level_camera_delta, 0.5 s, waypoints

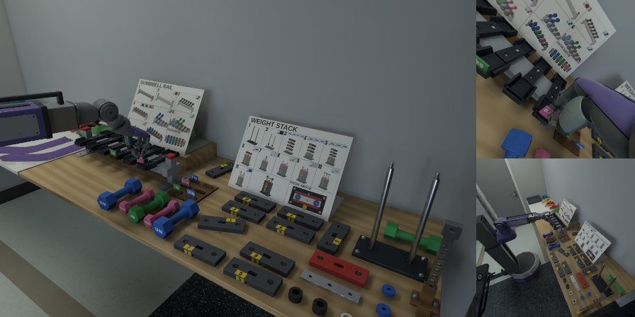R -368 489 1098, 9 99 -5, 55 -1 84, 0, tips 15 39 121, 23 55 121, 7 53 122, -8 28 65, -17 31 56. Base. Camera 630, 1 41 91, 100 -2 0

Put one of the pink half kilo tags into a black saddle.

R498504500500500501500t501510497i499495498m499495498r500500498l500500501
